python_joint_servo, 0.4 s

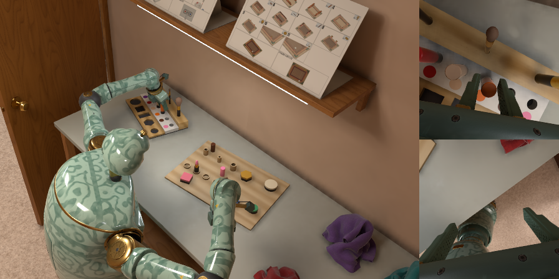R joints 136 54 -91 118 -108 129 -159, 417 -232 199, 0 0 -100, 0 -100 0, 110. L joints 89 95 -69 86 113 -91 -138, 457 655 65, 31 14 -94, 39 -92 0, 30. Torso joints 205. Base. Camera 25 -1054 1413, 28 70 -66, 94 -33 5
right.servo_j([2.375, 0.947, -1.582, 2.063, -1.881, 2.251, -2.780])
right.gripper.move(0.110)
left.servo_j([1.559, 1.660, -1.212, 1.506, 1.965, -1.585, -2.413])
left.gripper.move(0.030)
torso.move(0.205)
base.move(0.000, 0.000, 0.000)

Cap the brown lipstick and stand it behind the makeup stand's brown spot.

left.servo_j([1.574, 1.656, -1.178, 1.500, 1.986, -1.647, -2.394])
